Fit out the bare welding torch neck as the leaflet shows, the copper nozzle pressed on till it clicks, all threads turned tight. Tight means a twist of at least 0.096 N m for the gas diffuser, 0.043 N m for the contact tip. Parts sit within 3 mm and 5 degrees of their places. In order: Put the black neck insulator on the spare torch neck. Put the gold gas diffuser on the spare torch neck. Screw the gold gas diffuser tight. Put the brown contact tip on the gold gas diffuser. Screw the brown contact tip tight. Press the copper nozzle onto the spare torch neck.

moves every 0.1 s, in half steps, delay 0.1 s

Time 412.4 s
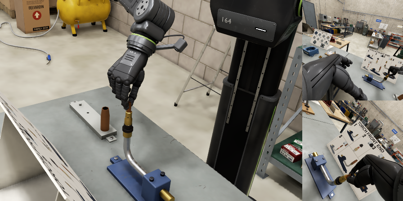C529 R495592412499600500448500415000t512531604i514548605m506538554r492536548l482535544e487546506 L599540410425563518519494598080t513510603i518411604m503411605r489410602l476412586e700524466

Rt496497500i504503500m500500502r500499502
Rt493501500i506499500m500500502
Rt492504500i507497500r500500502l501500501
Rt495506500i505495500m500500502l501500501
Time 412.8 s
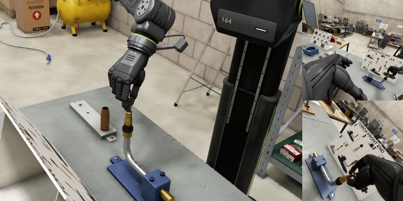C529 R496592412499600500448500415003t507528604i519550605m506538556r492535550l481534545e487546506 L600541410425563518519494598080t513510603i518411604m503411605r489410602l476412586e700524466

Rt502508500i500493499
Rt509512498i496488496l500500501
Rt513513497i495486495
Rt513507498i496491496r500500501
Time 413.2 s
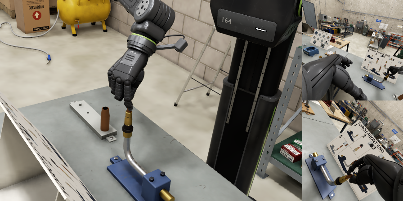C529 R496592412499600500448500415000t506536604i521544604m506538558r492535551l482534546e487546506 L599541410425563518519494598080t513510603i518411604m503411605r489410602l476412586e700524466

Ri496491496m500500501l500500501
Rt511507497i496490495
Rt511509496
Rt510511495
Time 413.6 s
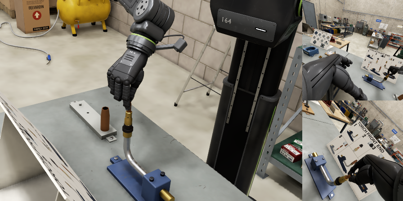C529 R495592412499600500447500415000t509536604i515545605m506538559r492535552l482534547e487546506 L599541410425563518519494598080t513510603i518411604m503411605r489410602l476412586e700524466

Rt509511495
Rt507511495i502489495
Rt506511495i502488495
hold
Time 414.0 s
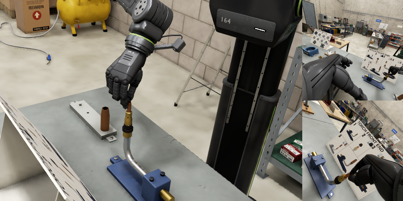C529 R494592413499600500447500415000t511537603i514544604m506538559r492535552l482534547e486546506 L599540410425563518519494598080t513510603i518411604m503411605r489410602l476412586e700524466

Rt502494501i499504500
Rt502489502i499506501
Rt502489502i499507501
Rt500493501i501504500
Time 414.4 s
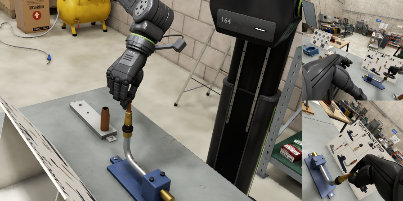C529 R495592412499600500448500415000t511531604i513549605m506538559r492535552l482534547e487546506 L599540410425563518519494598080t513510603i518411604m503411605r489410602l476412586e700524466

Rt495499500i506501500
Rt491503500i508497500
Rt492505500i508495500
Rt498507500i503493499
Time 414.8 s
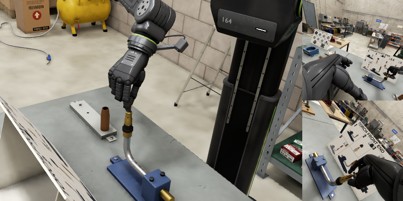C529 R496592412499600500448500415001t504530604i521549605m506538559r492535552l482534547e487546506 L600541410425563518519494598080t513510603i518411604m503411605r489410602l476412586e700524466

Rt506511499i497490497
Rt511513497i494486495
Rt513508498i495490496
Ri497491497
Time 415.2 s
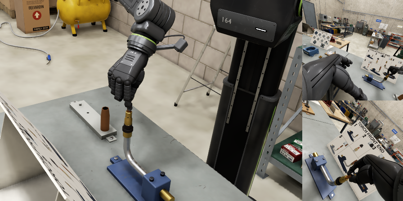C529 R496592412499600500448500415000t506536604i518545605m506538559r492535552l482534547e487546506 L600541410425563518519494598080t513510603i518411604m503411605r489410602l476412586e700524466

Rt512508497i499491496
Rt512509496
Rt510511495i499488494
Rt509511495i499487494
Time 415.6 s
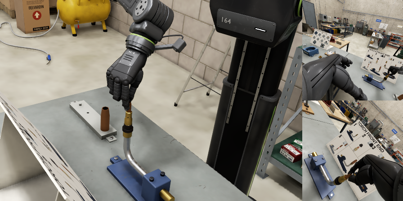C529 R495592412499600500447499415000t510536604i517546605m506538559r492535552l482534547e487546506 L599540410425563518519494598080t513510603i518411604m503411605r489410602l476412586e700524466

Rt508512495i500486494
hold
Rt507512494
Rt503495501i499503500
Rt503492501i499505500
Rt502488502i498507500
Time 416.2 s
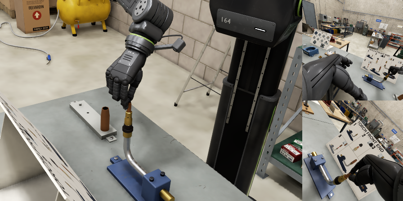C529 R494592412499600500447500415000t512539602i515545605m506538559r492535552l482534547e486546506 L599540410425563518519494598080t513510603i518411604m503411605r489410602l476412586e700524466

Rt502492501i500505500
Rt497498500i504502500
Rt492502500i508498500
Rt490504500i508495500
